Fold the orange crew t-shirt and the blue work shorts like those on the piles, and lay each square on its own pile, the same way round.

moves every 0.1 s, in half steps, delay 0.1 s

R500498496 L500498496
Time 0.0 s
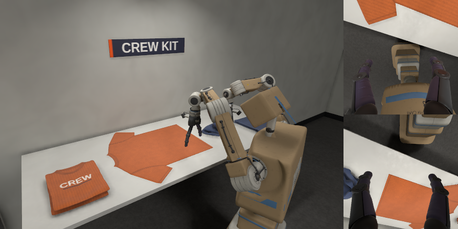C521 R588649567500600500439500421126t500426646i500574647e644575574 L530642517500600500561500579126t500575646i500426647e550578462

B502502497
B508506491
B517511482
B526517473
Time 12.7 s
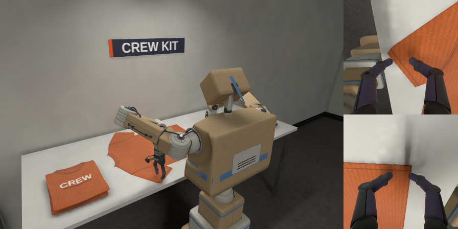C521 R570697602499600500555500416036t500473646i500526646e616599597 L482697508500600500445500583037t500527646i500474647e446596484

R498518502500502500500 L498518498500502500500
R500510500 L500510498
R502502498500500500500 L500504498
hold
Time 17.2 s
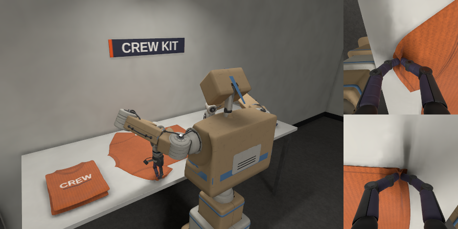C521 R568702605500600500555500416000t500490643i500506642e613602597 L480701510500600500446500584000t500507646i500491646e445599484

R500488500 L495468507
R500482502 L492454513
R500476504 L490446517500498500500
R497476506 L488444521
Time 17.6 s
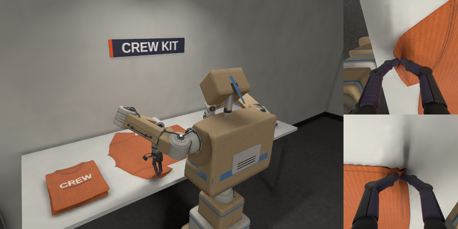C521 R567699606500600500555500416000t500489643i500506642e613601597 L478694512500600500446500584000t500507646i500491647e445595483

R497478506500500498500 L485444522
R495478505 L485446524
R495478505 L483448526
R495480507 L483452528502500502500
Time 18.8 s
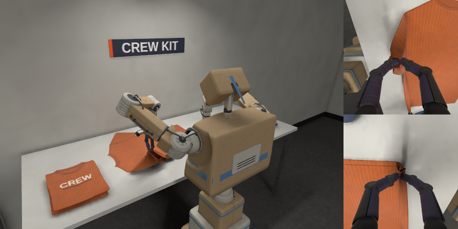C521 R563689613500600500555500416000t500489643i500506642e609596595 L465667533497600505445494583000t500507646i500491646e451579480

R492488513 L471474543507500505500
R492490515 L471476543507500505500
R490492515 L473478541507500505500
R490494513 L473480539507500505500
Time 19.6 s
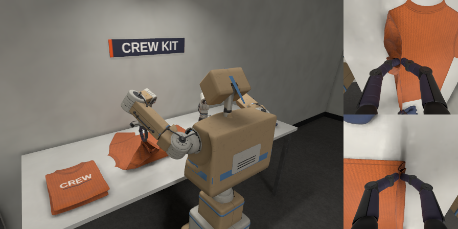C521 R559687618501600500555499416000t500489644i500506642e604596594 L455659549491599514446484582000t500507646i500491646e455577486

L500496500
Ri500471482
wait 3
Ri500471481
hold
R503498494 L503498494 B501500500
R505498491 L505498491 B504500500
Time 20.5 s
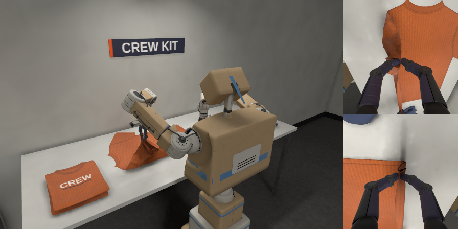C521 R559687619501600500555500416000t500489644i500505642e603596594 L454659549491599514446483582000t500507646i500491646e456577486

R508498487 L508498487 B506500500
R510498485 L510498483 B509500499
R512496479 L515496478e497494490 B511500499
R515496476 L517496476e497492488 B513500500
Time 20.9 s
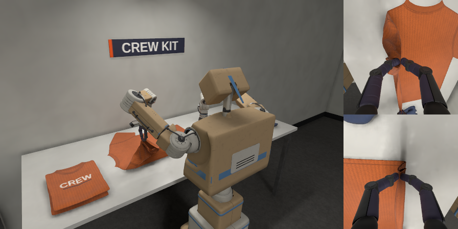C521 R559687619501600500555500416000t500489644i500505642e604595596 L454659549490599514446483582000t500507646i500491646e453577487

R517498474 L517498472e495494487 B514501500
R517498472 L517498472 B516501499
R517496472 L517498472 B516500499
R517496472498498500500 L520498470 B516500499
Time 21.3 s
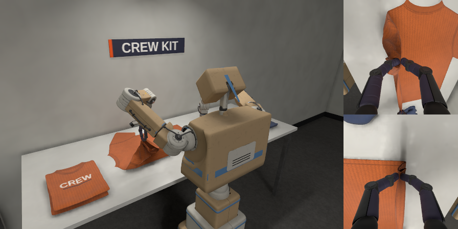C521 R559687618500600500554500416000t500489644i500505642e606595601 L454659549490599514446483582000t500507646i500491646e449576488

R517498474 L519498472 B515500499
R515498476 L515496474500498500500 B514500499
R513496477 L513496477 B512500500
R512496481 L510498481 B509500500
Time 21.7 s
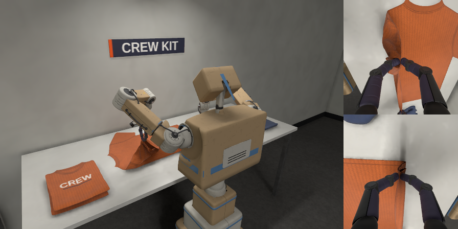C521 R559687619500600500555499416000t500489644i500505642e607594607 L454659549490598514446483582000t500507646i500491646e444575490

R510496487 L510498485 B507500500
R507498491 B505500500
hold
hold
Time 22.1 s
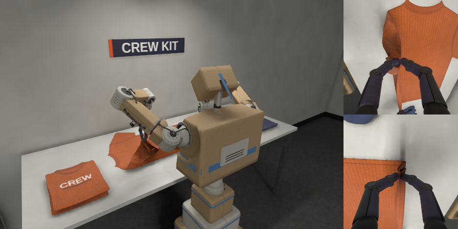C521 R559687619500600499555499416000t500489644i500505642e607594610 L454659549490598514446483582000t500507646i500491646e442575491

hold
hold
hold
R498498502 L493500509
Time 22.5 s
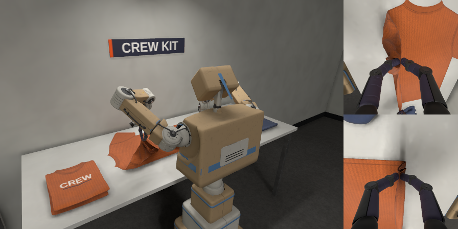C521 R559687619501600499555499416000t500489644i500505642e607594610 L454659549490599514446483582000t500507646i500491646e442575491

R495498507 L486502520502500500500
R492500513 L478508532
R490500515 L475510539504500502500
R490502517502500500500 L471514545i500539473
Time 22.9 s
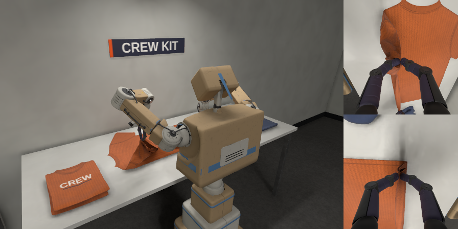C521 R558687620501600499555499416000t500489644i500505642e605594610 L451660553491598515445483582000t500507646i500491646e442576494

R490502515 L471516543504500502500
R488502515 L471520543
R488502515502500502500 L473520543504502502500
R490504515 L473522541504500504500
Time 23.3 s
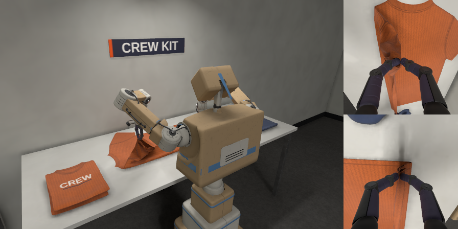C521 R555688624501600500555499416000t500489644i500505642e602595610 L445664563490598516446481582000t500507646i500491646e444580500

R492504513 L475524539505500505500
R490506513 L475528537506500503500
R490506513 L476532535506500503500
R493508511 L476536535506500503500
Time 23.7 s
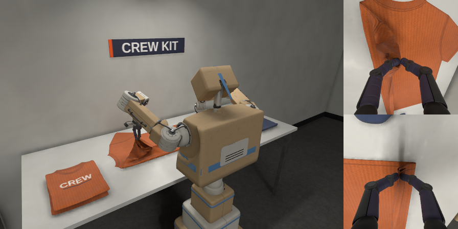C521 R553690627500600500555500416000t500489644i500505642e600597610 L440670572488598518446478582000t500507646i500491646e445585506

R493508511 L478536534505500505500
R493508511 L478538532505500505500
R493508511 L480538532506500503500
R493510509 L480540530506500503500
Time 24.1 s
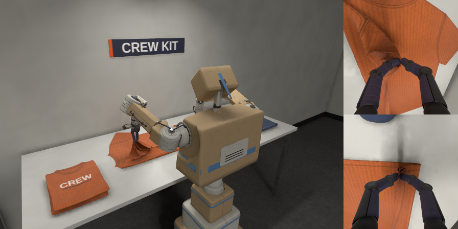C521 R551692630500600500555500416000t500489644i500505642e597599609 L435678579486597521447475581000t500507646i500491646e447592512

R493512509 L481542526505500505500
R493514509 L483544524507500505500
R495514509 L485544524507500505500
R495512509 L486542520507500505500e506554519
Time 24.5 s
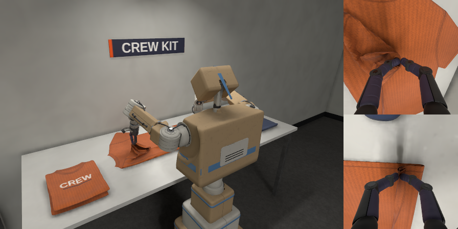C521 R549695633500600500555500416000t500489644i500505642e594601609 L431687586484596524447472580000t500507646i500491646e450600517

R495512507 L488538517507500505500e507554513
R496508504 L491530509
R498506502 L495522507504500502500
hold
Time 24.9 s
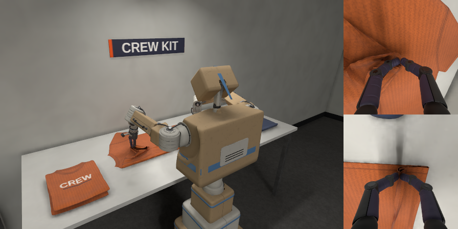C521 R548698635500600500555500416000t500489644i500505642e591604608 L428695590482594528448467579000t500507646i500491646e451609519

hold
hold
L500498496502500500500
hold
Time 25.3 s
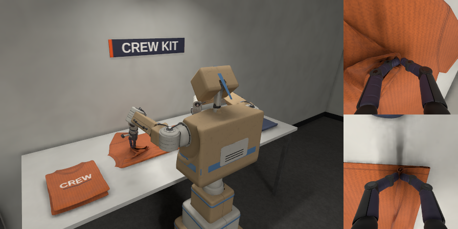C521 R548698635500600500555500416000t500489644i500505642e591604608 L427697591481594528449466579000t500507646i500491646e451610520

hold
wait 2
L503496494
R502498496
L503496494
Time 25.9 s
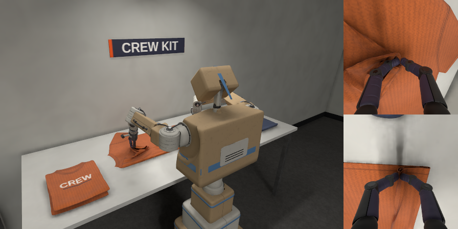C521 R548698635500600500555500416000t500489644i500505642e591604608 L427697591481594529449466579000t500507646i500491646e451610520

hold
R502496496
hold
R500496500t500520490i500475485 L500498500t500475484i500535477
R497498506502500500500t500506497i500492496 L498498504502500502500t500492493i500515490
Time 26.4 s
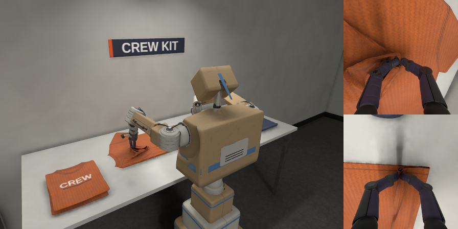C521 R548698635500600500555500416000t500489644i500505642e591604608 L427697591481594529449466579000t500507646i500491646e450610519

R493498511t500489501i500514503 L493498509504500502500t500514499i500491499
R490498513504500502500t500483502i500522504 L491496509504500502500t500521500i500481501
R490498513t500481502i500525504e486516498 L491496511506500503500t500523501i500477502
R493498511504500502500t500490501i500515502e486518496 L495496511505500505500t500513501i500484502
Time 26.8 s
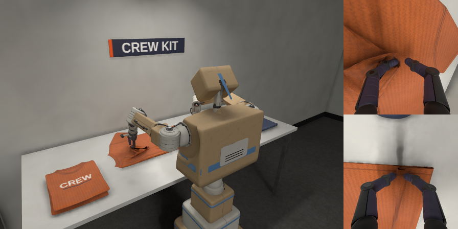C521 R546699638499600502555502416025t500477645i500518645e589605608 L425697593480593531449464578024t500522646i500482646e452611521

R493498511504500502500i500506501 L493498509t500503500i500494500
R492496513506500503500t500501500i500501500 L493494511504500502500
R495502511504500502500 L493502509504500502500i500501500
R491496511504500502500i500499500 L493496511505500505500
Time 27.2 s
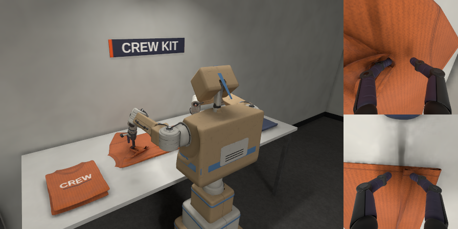C521 R544699641497600504555505417041t500471646i500528647e588607608 L424697596478592533450460577041t500529646i500472646e454613522

R491498511504500502500 L493496509505498505500
R491498511504500502500 L491496509506498503500
R492498513504500502500 L493498509506500503500
R492498513506500503500 L493498509
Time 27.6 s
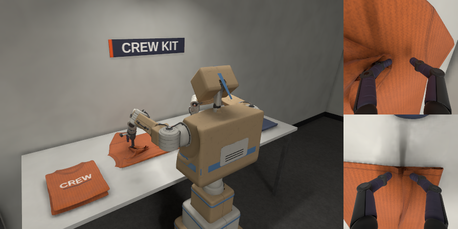C521 R542699644496600506555508417040t500472646i500528647e585608607 L421697599476590536450457575040t500529646i500472647e456615523

R495498507 L495498505504500502500
R498498502i500499500
hold
hold
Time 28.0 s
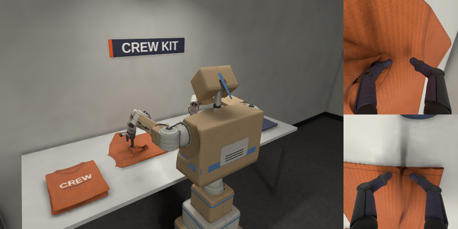C521 R541699646495600508555510417040t500472646i500528647e584609606 L420697601475589538451455574040t500529646i500472647e458617524

hold
Ri500499500
hold
L503496492
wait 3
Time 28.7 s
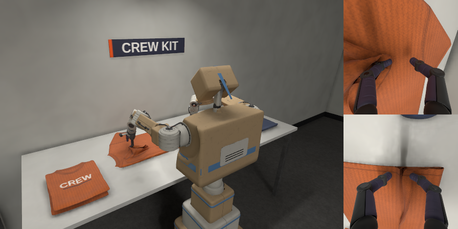C521 R541699646495600508555510417040t500472646i500528647e584609606 L420697601475589538451455574040t500529646i500472647e457617524

hold
R505480495502500502500i500499500 L505478489498500500500
R505460493504500502500 L508458483496500498500
R509440489505500505500 L513434473494500497500
R510432483 L520426464491500495500
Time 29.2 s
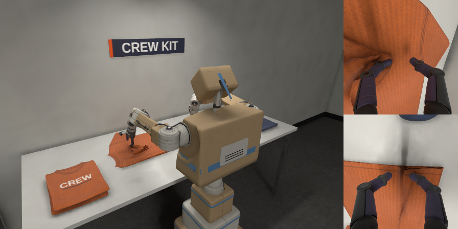C521 R541696646494599510554511417039t500472646i500527647e586606607 L421693600475590537451456575040t500529646i500472647e455613523

R511428479i500501500 L521422454489500493500e484448482
R511432475498500498500 L522426446487500490500
R511440473496500498500 L521434440487500490500
R512442469496500498500 L522436434485500490500
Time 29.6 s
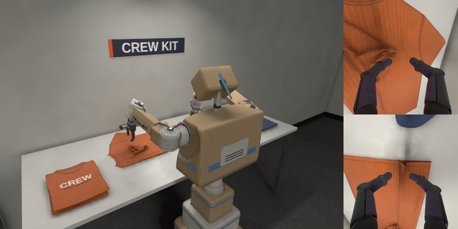C521 R543682643493599511554514417039t500472646i500528647e593597608 L425679592479593531449462578040t500529646i500472647e450601518

R512450465496500498500 L523446428485500490500
R512456463496500498500 L525450426487500490500
R512464463496500498500 L523458428489500493500
R510470465e505474493 L520468434489500493500e490466469
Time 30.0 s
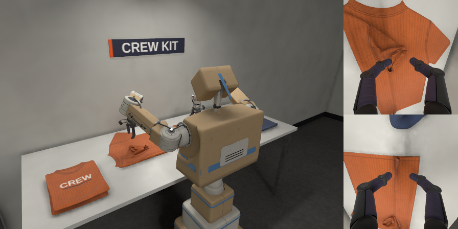C521 R545672637494599509555511417040t500472646i500528647e597590607 L429667579485596523448472580040t500529646i500472647e445591509

R509480473e501474490 L516478446491498495500e495472475
R507486479498500500500e499480492 L513484457493498495500
R506494487 L507492477
R503496494 L503496490
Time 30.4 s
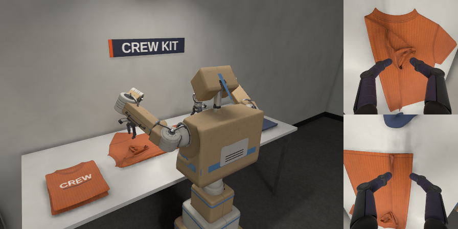C521 R547668631495600508555510417040t500472646i500528647e600585605 L432663568487598518446478581040t500529646i500472647e442585502

hold
hold
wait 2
L500498500
hold
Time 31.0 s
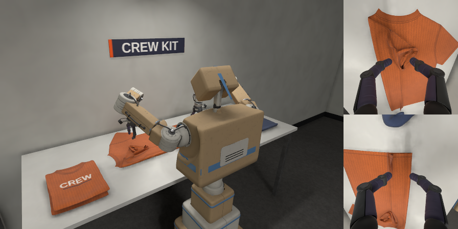C521 R547668631495600508555509417040t500472646i500528647e600584605 L433662567488598517446479582040t500529646i500472647e442585502

L502498500
hold
hold
hold
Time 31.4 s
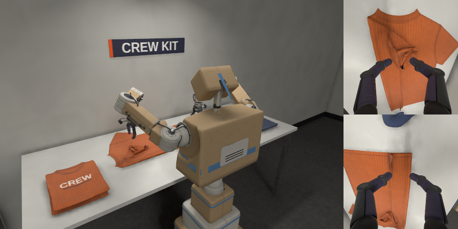C521 R547668631495600508555509417040t500472646i500528647e600584605 L432663568488598517446479582040t500529646i500472647e442585502

R498498496500508500500t500488500i500512500 L503504492500494498500
R495498493498516498500t500476500i500524500 L505512489500486496500
R491498489496524498500t500466500i500534500 L506520483501476494500
R489500487496530500500t500464500i500536500 L506524481501470492500e492512497
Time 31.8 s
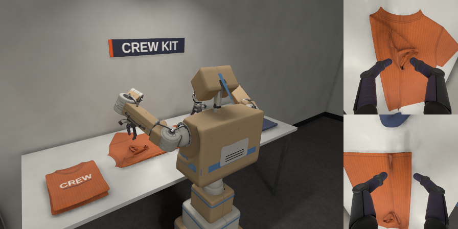C521 R546668630496600507549508413070t500456646i500542647e599585605 L433664567489598516441480578040t500529646i500472647e442586502

R491502487498534500500t500476500 L508528481501468490500e492512497
R491502487498534500500i500514499e477498493 L508528483501468490500e492512497
R489502487496532500500t500497499e475498491 L508526485501468490500
R491502489496532500500 L508526485501468490500
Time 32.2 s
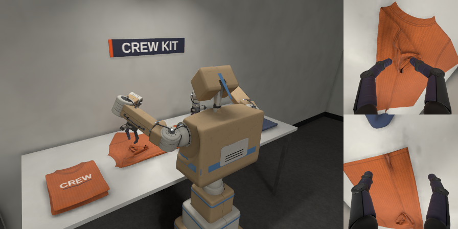C521 R544668628498600506527506404126t500426646i500574647e595585605 L434670563492599515423484562040t500529646i500472647e439588500

R491504489496532500500 L506528487501468490500
R493504489498532500500e480506496 L505526489501468492500
R493506487496534500500e481502494 L507526489501468492500
R495506487496534500500e480504496 L507526489501468490500
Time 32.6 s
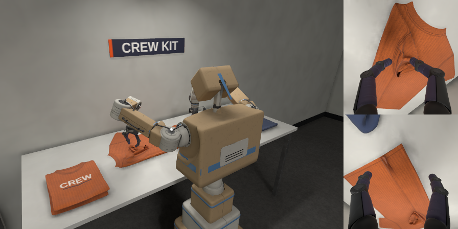C521 R542670626499600504504504400126t500425646i500574647e592586604 L435677561495599514410489543040t500529646i500472647e437592499

R495506489496532500500 L505526491501468490500
R493508489498534500500 L503528494501468490500
R495508489498532500500 L502528496501470492500
R495508487498534500500e487502494 L502526496501472492500
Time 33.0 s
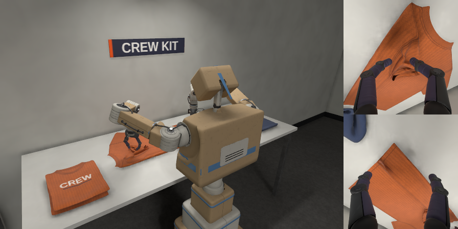C521 R540672624500600501480501402126t500425646i500574647e589587603 L436683560498599514402495521040t500529646i500472647e435597498

R497508488498532500500 L502524498501480494500
R497508490500532500500 L502526498500488498500
R497512490500534500500 L504526500500490500500
R499514490500534500500 L504526500500492500500
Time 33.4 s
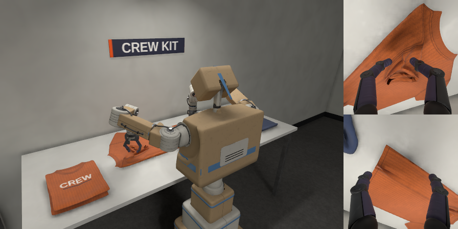C521 R539674622501600500458501409126t500425646i500574647e588588603 L436689560500599514400499508040t500529646i500472647e434601498

R499514488500534502500 L504524502500492498500
R499516488500532502500 L502526502500492498500
R499516490500530500500e492514501 L502522504502492500500
R501514492500528500500e490504497 L504520504502492500500
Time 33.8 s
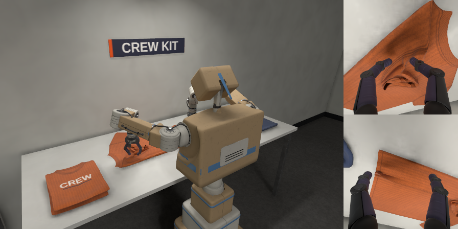C521 R538678620500600500438500422126t500425646i500574647e588591604 L436694561500599514400500502040t500529646i500472647e434605500

R501510492500522500500 L502516504500494500500
R501506492500514500500 L502510504500496500500
R502502496500508500500
L502500498
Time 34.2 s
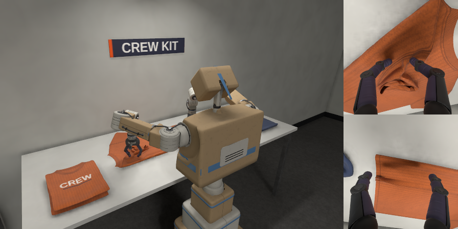C521 R538680619501600500427500431126t500425646i500574647e587592604 L436698562500599514400500499040t500529646i500472647e435608501

L502498498
hold
hold
L505496505
L511496511502500500500
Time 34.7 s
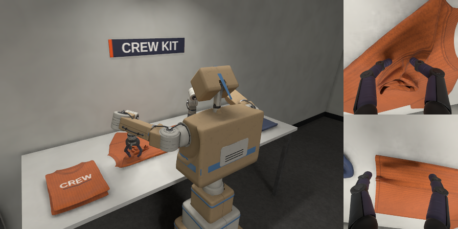C521 R538680619501600500427500432126t500425646i500574647e587592604 L436698562500599514400500499040t500529646i500472647e435608501

L516494520
L517494526504498500500
L517496530
L515496530504500500500
